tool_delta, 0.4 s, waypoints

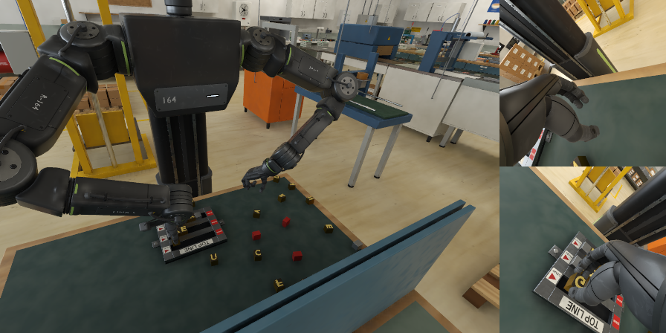R -189 555 471, 6 99 -10, -45 12 88, 19, tips 13 22 104, 20 54 105, 5 54 105, -8 36 47, -18 35 43. L 47 551 707, -2 100 0, 92 2 -38, 37, tips 13 -14 105, 20 -64 106, 5 -64 106, -8 -34 55, -18 -33 50. Base. Camera 1474, 3 54 84, 100 -5 0

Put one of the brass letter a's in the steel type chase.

R500500500500500499485t501515496i499493498m499493497r500500500l500500500 L607584500498500450499t500501500i500500500m500500500r500500500l500500500 B500500500
